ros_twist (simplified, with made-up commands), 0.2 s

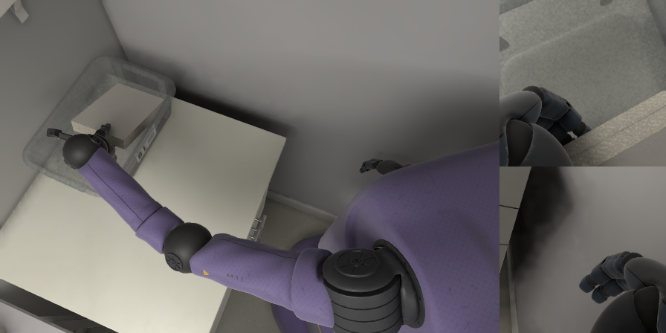R 285 -41 862, -12 8 -99, 99 12 -11, 83, tips 17 -11 104, 26 92 107, 7 92 107. L 559 641 1001, 86 -28 -43, 36 -26 90, 28, tips 17 -18 106, 26 -62 107, 7 -62 107. Camera 72 423 1793, 36 -13 -92, -28 -96 2

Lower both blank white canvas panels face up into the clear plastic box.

right_twist: {linear: {x: 0.000, y: 0.000, z: 0.000}, angular: {x: 0.00, y: 0.00, z: 0.00}}
right_gripper: {position: 0.083}
right_thumb: {thumb_x: 0.000, thumb_y: 0.000, thumb_z: 0.000}
right_index: {index_x: 0.000, index_y: 0.000, index_z: 0.000}
right_middle: {middle_x: 0.000, middle_y: 0.000, middle_z: 0.000}
left_twist: {linear: {x: -0.015, y: 0.006, z: -0.064}, angular: {x: 0.00, y: 0.00, z: 0.00}}
left_gripper: {position: 0.013}
left_thumb: {thumb_x: 0.000, thumb_y: 0.000, thumb_z: 0.000}
left_index: {index_x: 0.000, index_y: 0.000, index_z: 0.000}
left_middle: {middle_x: 0.000, middle_y: 0.000, middle_z: 0.000}
